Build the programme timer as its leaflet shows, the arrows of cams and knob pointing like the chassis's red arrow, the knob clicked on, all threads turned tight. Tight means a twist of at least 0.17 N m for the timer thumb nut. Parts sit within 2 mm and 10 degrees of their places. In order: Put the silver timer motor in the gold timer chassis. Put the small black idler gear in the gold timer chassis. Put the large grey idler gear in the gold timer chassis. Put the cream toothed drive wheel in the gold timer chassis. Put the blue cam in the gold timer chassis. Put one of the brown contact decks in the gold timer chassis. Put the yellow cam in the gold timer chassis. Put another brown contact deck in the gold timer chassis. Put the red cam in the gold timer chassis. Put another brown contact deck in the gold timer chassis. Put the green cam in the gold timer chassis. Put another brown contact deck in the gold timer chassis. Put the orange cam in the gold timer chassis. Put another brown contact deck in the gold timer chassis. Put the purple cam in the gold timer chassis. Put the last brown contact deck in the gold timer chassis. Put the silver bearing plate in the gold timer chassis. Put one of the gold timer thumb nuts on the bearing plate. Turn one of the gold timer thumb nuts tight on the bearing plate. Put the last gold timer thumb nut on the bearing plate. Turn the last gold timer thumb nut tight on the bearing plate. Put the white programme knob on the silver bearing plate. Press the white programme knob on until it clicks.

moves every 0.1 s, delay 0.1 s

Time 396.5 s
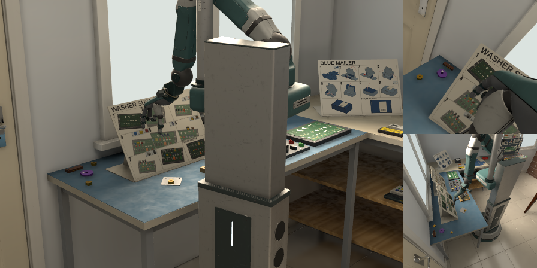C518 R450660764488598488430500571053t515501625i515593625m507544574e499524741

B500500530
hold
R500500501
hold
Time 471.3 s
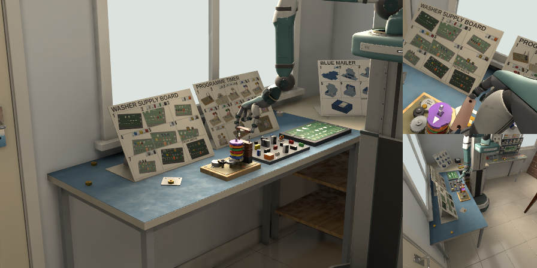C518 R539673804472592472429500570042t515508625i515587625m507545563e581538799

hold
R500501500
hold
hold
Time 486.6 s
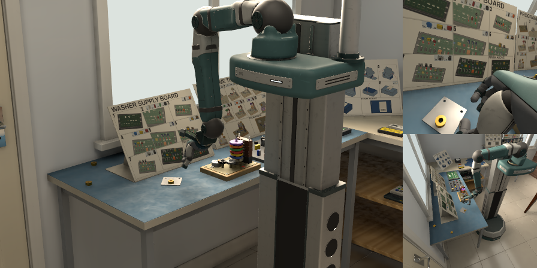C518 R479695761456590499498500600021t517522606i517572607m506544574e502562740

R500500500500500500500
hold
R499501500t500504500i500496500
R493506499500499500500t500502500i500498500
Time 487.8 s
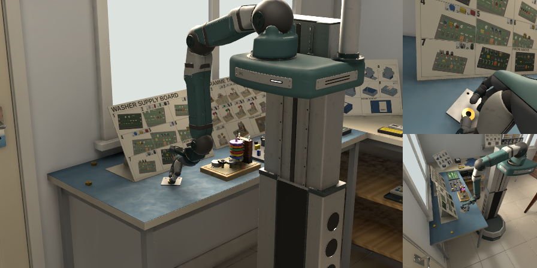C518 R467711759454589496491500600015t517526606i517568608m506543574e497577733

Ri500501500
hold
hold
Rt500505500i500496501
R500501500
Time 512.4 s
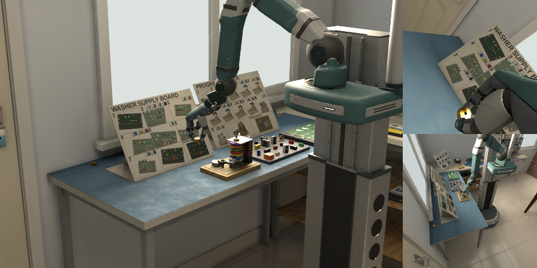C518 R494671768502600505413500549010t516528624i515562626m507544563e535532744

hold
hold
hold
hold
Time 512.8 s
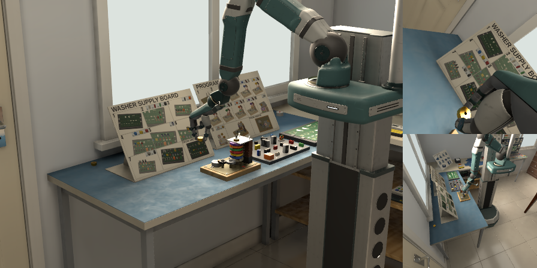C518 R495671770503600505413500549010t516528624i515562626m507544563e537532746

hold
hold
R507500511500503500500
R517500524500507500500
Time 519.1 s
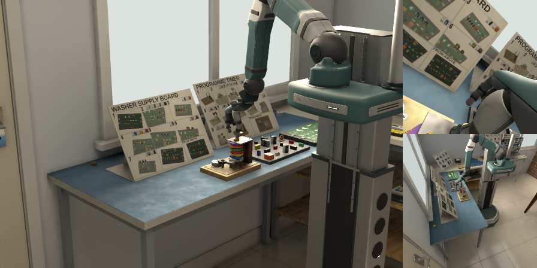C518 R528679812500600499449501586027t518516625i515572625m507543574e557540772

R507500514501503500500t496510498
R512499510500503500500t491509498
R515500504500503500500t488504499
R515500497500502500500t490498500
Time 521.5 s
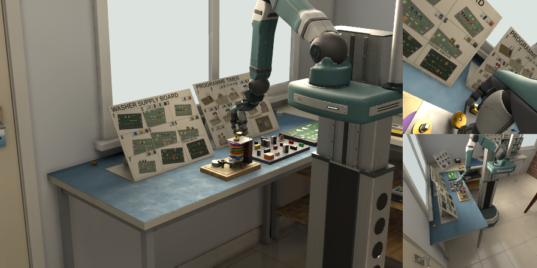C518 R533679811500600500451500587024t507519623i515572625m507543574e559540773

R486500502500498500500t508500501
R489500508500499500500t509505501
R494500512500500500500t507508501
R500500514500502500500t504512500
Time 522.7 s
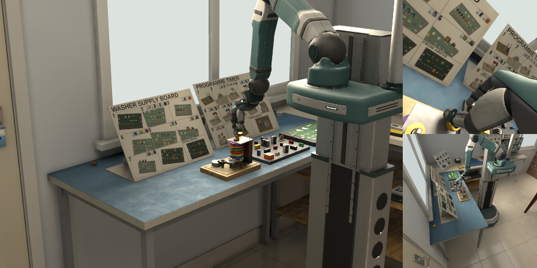C518 R534679813500600500454500589014t539529622i515572625m507543574e560540774

R489500490500495499500t463498499
R487500494500495499500t464495499
R487500500500496500500t467492499
R490500505t470492498
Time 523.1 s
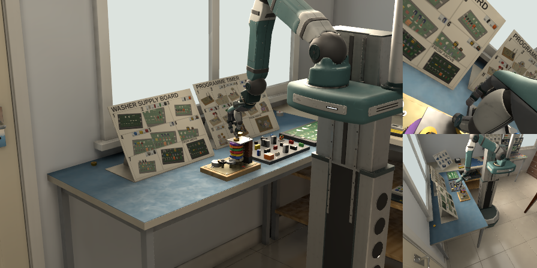C518 R530679811500600499450501587013t522530623i515572625m507543574e558540772

R495500511500499500500t473493497
R501500513500500499500t474497496
R508500514501501500500t473500496
R513500511501502500500t471504496
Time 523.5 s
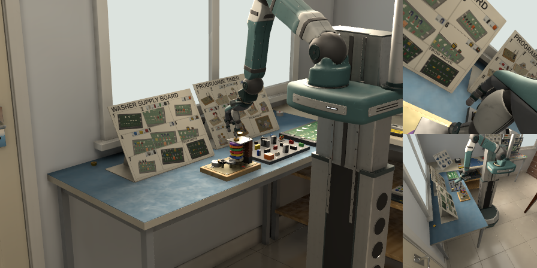C518 R528679814500600499451501587027t523516624i515572625m507543574e557541772

R515500506501501499500
R515500500501500499500t464505497
R512500492t462499498
R501500485500497499500t496497500
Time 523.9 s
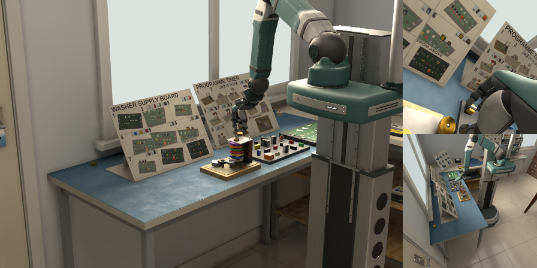C518 R535679817499600499456500590020t500523622i515572625m507543574e561541774

R491500484500496499500t514499503
R488500487500496499500t517499503
R488500491500496500500
R486500496500496500500t510501501
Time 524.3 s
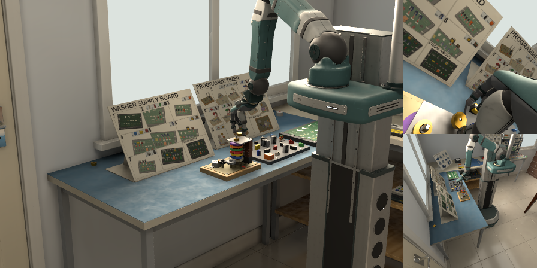C518 R533679811500600499451501587024t507519624i515572625m507543574e559540773

R484500502t510504500
R487500509t509508500
R495500514500501501500t505510499
R503500514500502501500t501509499
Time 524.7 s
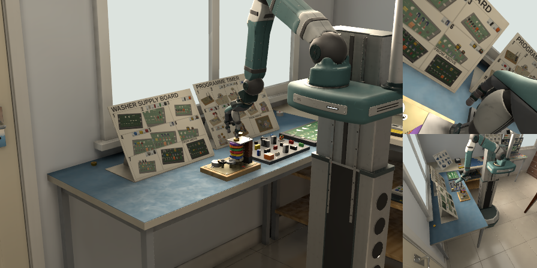C518 R527679812501600499448501586024t519519625i515572625m507543574e556540772

R508500512500503500500t498505499
R512500510500503500500t494504499
R515500504500503500500t492500500
R515500497500502500500t491496501
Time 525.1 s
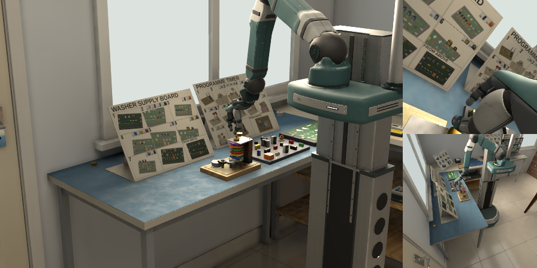C518 R531679817500600499452501588014t522529623i515572625m507543574e558541773

R511501491t492493501
R506501488t494490501
R500501486500498500500t497488502
R495501486500497500500t500488502
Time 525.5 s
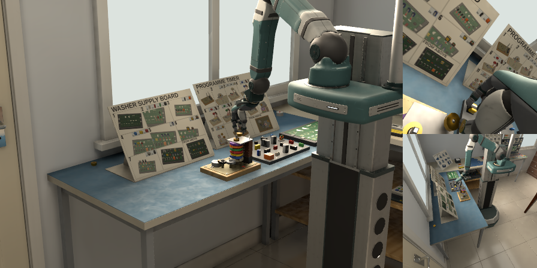C518 R534679814500600500453500588015t511528623i515572625m507543574e560540774

R495501491t504490502
Rt507495501
R499500500t507499500
Rt505501500
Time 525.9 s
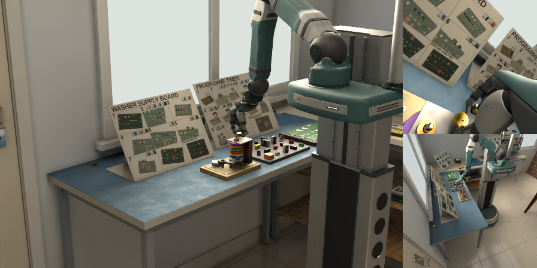C518 R533679811500600500451500587028t513515625i515572625m507543574e558540773

Rt504503500
Rt503504500
R499500500t502505500
R494500499500499500500t502506499
R488500499500497500500t501507499
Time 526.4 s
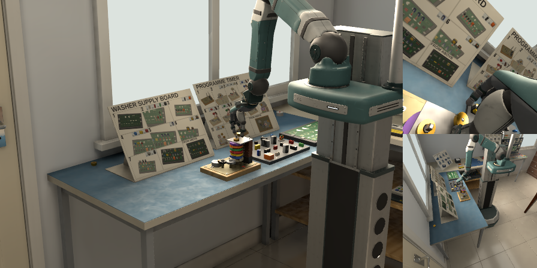C518 R533679811500600500451501587027t516516625i515572625m507543574e558540773

R486500503t501508499
R489500509t501509499
R495499513t500509499
R501499514500502500500t498509499
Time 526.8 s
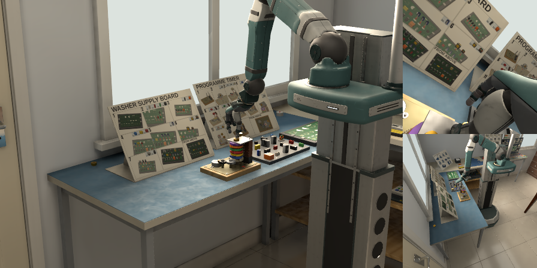C518 R528679812500600499449501586024t519519625i515572625m507543574e556541772

R507499513500503500500t495507499
R513500510500503500500t492504499
R515501503501503500500t492499500
R514501497t493496501
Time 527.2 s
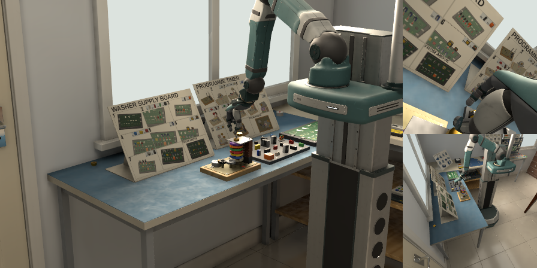C518 R530679817500600499452501588014t519529623i515572625m507543574e559541773

R510500492500501500500t496494501
R505500488t498492501
R498500488500498500500t500493501
R494500488500497500500t502493501
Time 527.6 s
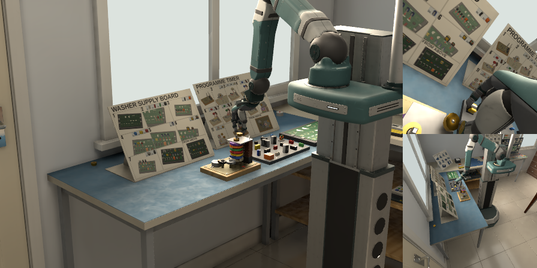C518 R534679814500600500454500589017t511526624i515572625m507543574e560540774

R495500492t506495501
R497500497t508498501
Rt508500500
Rt507502500
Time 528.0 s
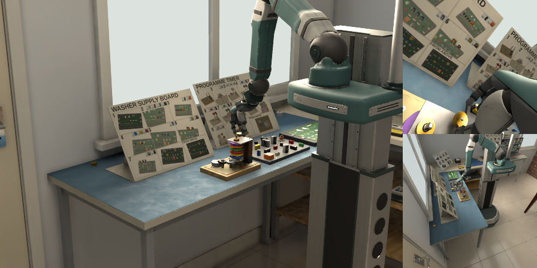C518 R533679811500600500451500587026t511517624i515572625m507543574e559540773

Rt506504500
Rt505505500
Rt504506500
Rt504506499
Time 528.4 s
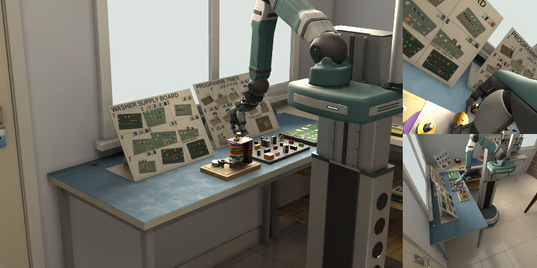C518 R533679811500600500451500587026t516517625i515572625m507543574e558540773

R499500501t503507499
Rt502508499
hold
Rt501508499
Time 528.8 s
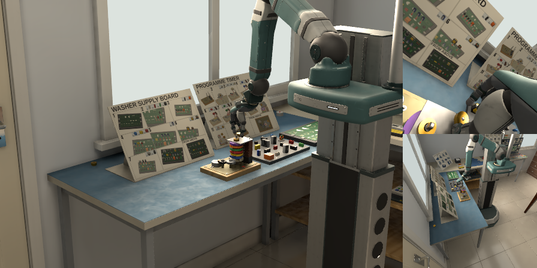C518 R533679810500600499451501587025t517518625i515572625m507543574e558540773

R500500500t499505499i500497499
R502500495501499500500t499514497i501487497m500500499
R503500492t501525493i503476493m500500497
Rt502532489i504471489
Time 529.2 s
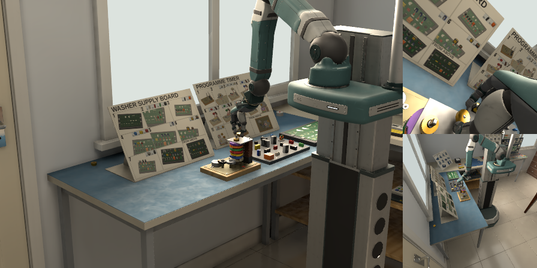C518 R533679809500600500450500587015t516524623i516565624m507543573e558540772

R501500499t500496502i499510503m500500502
Rt500493502i499512503m499500502
Rt499492502i499513503
Rt500503500i500499500m500500501
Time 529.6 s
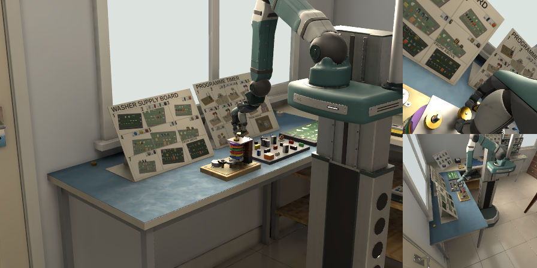C518 R534679808500600500450500587017t515525624i515569625m506543573e558540772

Rt500512498i501487498m500500498
Rt500507500i500493500m500500501
Rt500499500i500496500
Rt500501500
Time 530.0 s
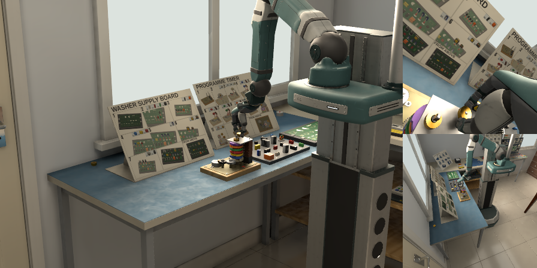C518 R534679808500600500450500587010t515528624i515564625m506543574e558540772

Rt501508498i501493498m500500499
Rt501514496i502488496m500500497
Rt501515496i502487496
Rt501515496i502487496m500500497
Rm500500497
Rm500500497
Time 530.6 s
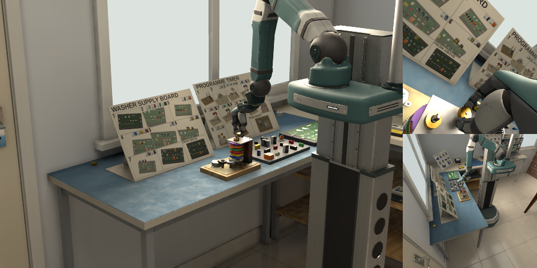C518 R534679808500600500450500587008t515530624i516562625m506543571e558540772

Rm500500497
hold
Rm500500497
hold
Rt502515496m500500497
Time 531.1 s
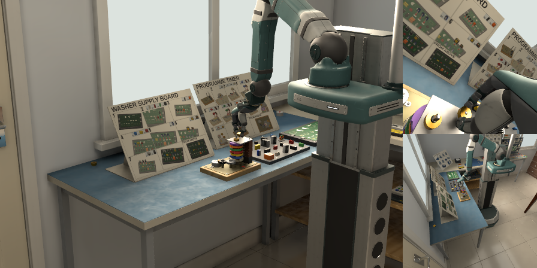C518 R534679808500600500450500587008t515530624i516562625m506544566e558540772

hold
hold
Rm500501498
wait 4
Rt501511497i501489497m500500501
Rt500498500i500502500m500500502
Rt499495500i501505500m500500503
Rt495497500i506504500m500500503
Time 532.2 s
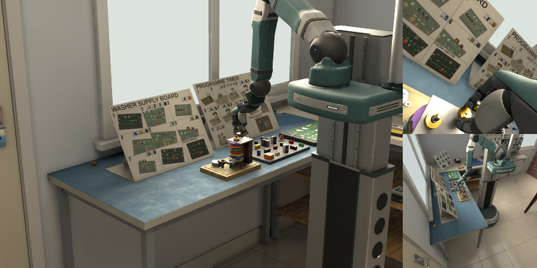C518 R534679808500600500450500587009t515529624i516562625m506544563e558540772

Rt489501500i510500500
Rt487505500i513495500m500500502
Rt490508500i510493500
Rt498509500i503491499m500500502
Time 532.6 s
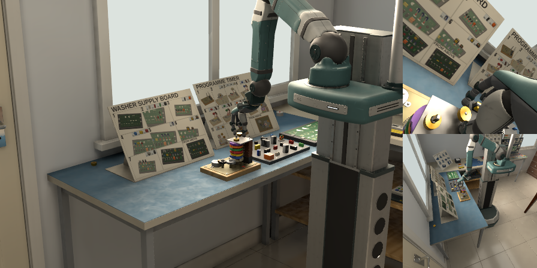C518 R534679808500600500450500587012t505528624i526564625m506544566e558540772

Rt507513499i495487497
Rt512516497i491484494
Rt514510499i493489496
hold
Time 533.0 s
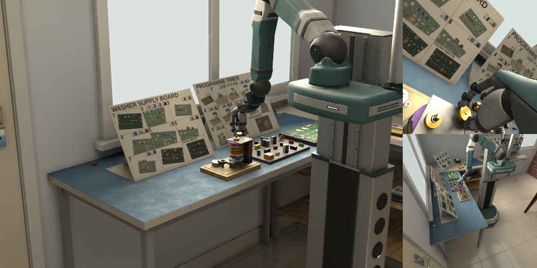C518 R534679808500600500450500587000t503536624i528556625m506544568e558540772

Rt514510497m500500501
Rt514512496i495488494
Ri494487494
Rt513515495
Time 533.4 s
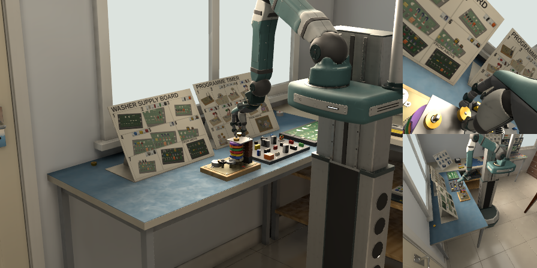C518 R534679808500600500450500587003t506533625i525557625m506544569e558540772

Rt513516495i495486494
R500500500t512517494
Rt511518494
Rt505500499i498502500
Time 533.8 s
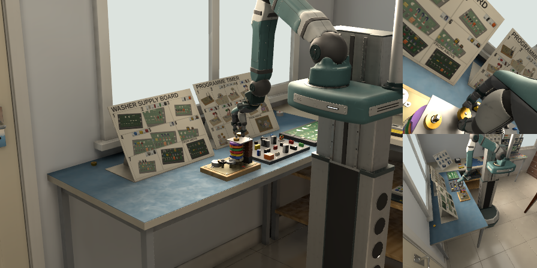C518 R534679808500600500450500587008t512530625i518560625m506544569e558540772

Rt504497499i498505500
Rt503496500i499505500
Rt498498500i502504500
Rt491500500i508500500
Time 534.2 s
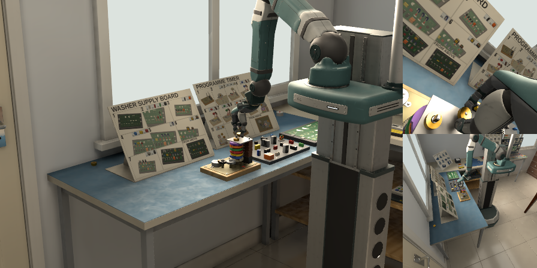C518 R534679808500600500450500587013t516527624i515564625m506544569e558540772

Rt486505500i513496500
Rt486507500i513493500
Rt493509500i507492499
Rt503512499i498489498
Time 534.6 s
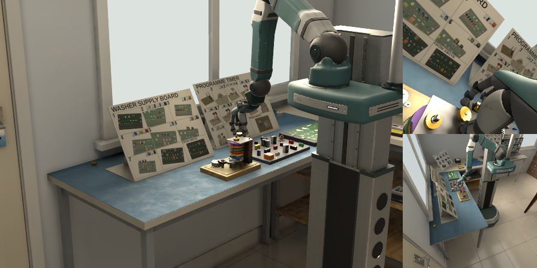C518 R534679808500600500450500587009t503529625i528562625m506544569e558540772

Rt511515498i492485495
Rt513515497i492485495
Rt514510499i494489496
Rt514510498
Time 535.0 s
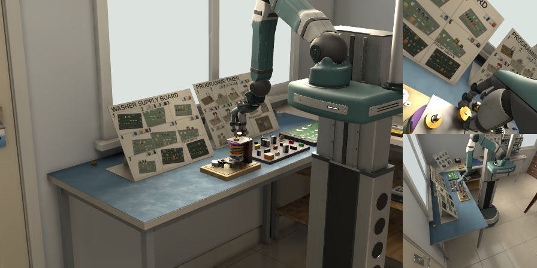C518 R534679808500600500450500587000t503535625i527556625m506544569e558540772

Rt514511497i494489495
Rt514513496i494489494
Rt515514495i494488494
Rt514516495i495487494
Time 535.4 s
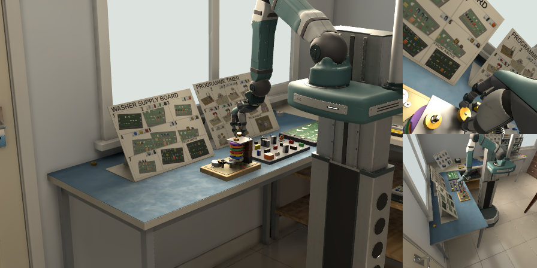C518 R534679808500600500450500587004t505532625i524557625m506544569e558540772

Rt514517494i496486494
hold
hold
Rt504499499i498503500
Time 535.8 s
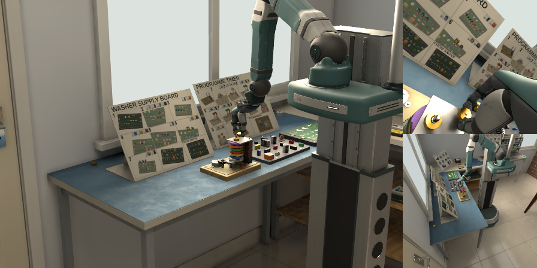C518 R534679808500600500450500587008t513529625i517560625m506544569e558540772

Rt502496500i498506500
Rt500496500i500505500
Rt494499500i506503500
Rt488503500i512498500
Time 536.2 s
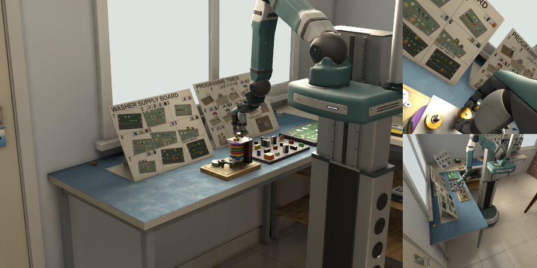C518 R534679808500600500450500587014t516526625i515565625m506544569e558540772

Rt485507500i513494500
Rt490508499i509492499
Rt499510499i501490498
Rt509514498i495487496
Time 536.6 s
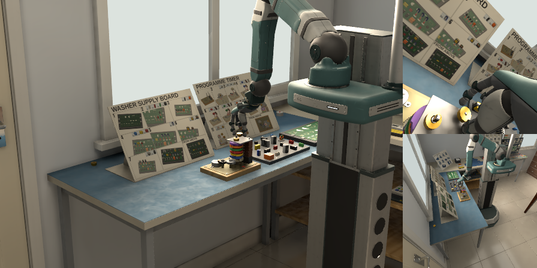C518 R534679808500600500450500587007t501531625i529561625m506544569e558540772

Rt513515498i492485495
Rt514510499i493489497
Rt514510498i494489496
Rt514511497
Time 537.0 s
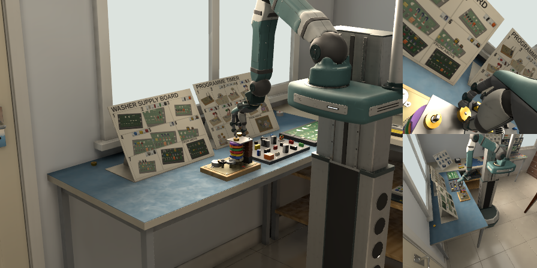C518 R534679808500600500450500587001t504534625i527556625m506544569e558539772

Rt514513496i495489494
Rt514514496i494488494
Rt515515495i494488494
hold
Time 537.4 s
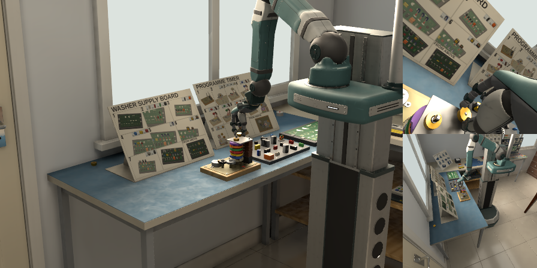C518 R534679808500600500450500587005t506532624i522558625m506544569e558540772

Rt514517494i497486494
hold
Rt507499500i497503500
Rt506497500i499505500
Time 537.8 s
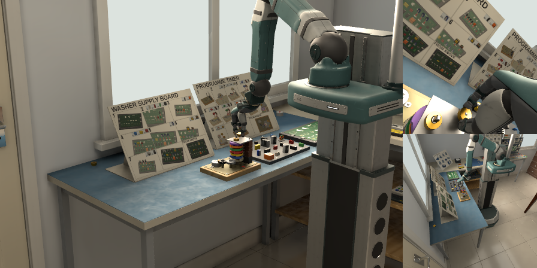C518 R534679808500600500450500587008t511529624i516560625m506544569e558540772

Rt504496500i499506500
Rt497498500i503503500
Rt490501500i510500500
Rt486505500i514495500
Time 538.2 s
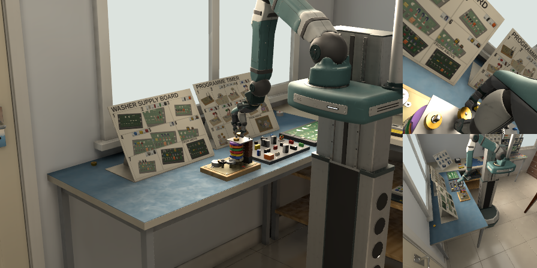C518 R534679808500600500450500587014t516526625i516566625m506544569e558540772

Rt487507500i512493500
Rt495509499i505492499
Rt505513499i497488498
Rt512516497i492485495
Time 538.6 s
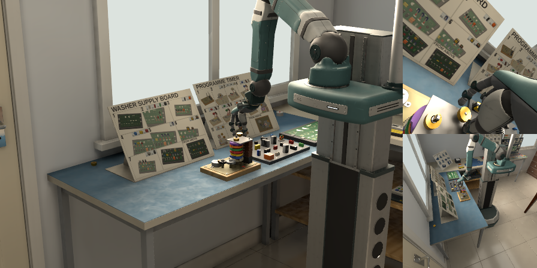C518 R534679808500600500450500587005t501532625i530559625m506544569e558540772

Rt515510499
hold
Rt514510498i494489495
Rt514512497i494489495
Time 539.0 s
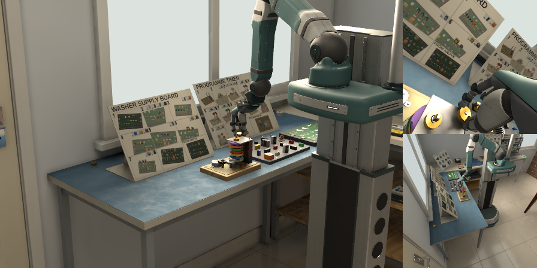C518 R534679808500600500450500587001t504534625i527555625m506544569e558540772

Rt515513496i494489494
Rt515514495i494488494
Rt516515495
Rt516516495i496487495
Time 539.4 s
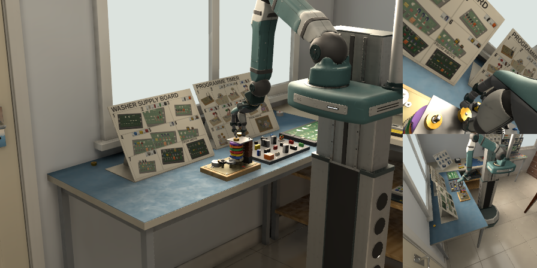C518 R534679808500600500450500587003t504533624i523558625m506544569e558540772

hold
Rt511516495
Rt510510497i499493497
Rt509499499i497503499
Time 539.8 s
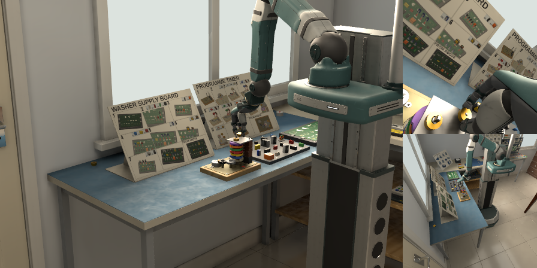C518 R534679808500600500450500587007t507530624i518560625m506544569e558540772

Rt510495500i497507500
hold
Rt503498500
Ri500501500
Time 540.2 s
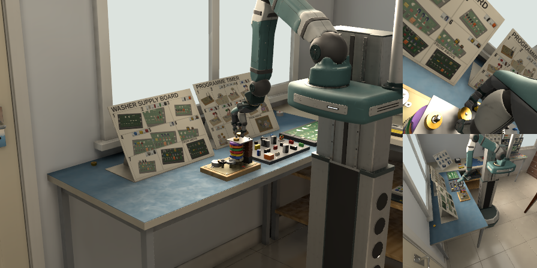C518 R534679808500600500450500587014t516526624i515565625m506544569e558540772

Rt499500500
Rt500501500
Rt500501500i500501500m500500502
Rt499501501
Rt499498501i499503501m500500502
R502500501503494496500m500500502
R503499502506486491500i500502500m500500502
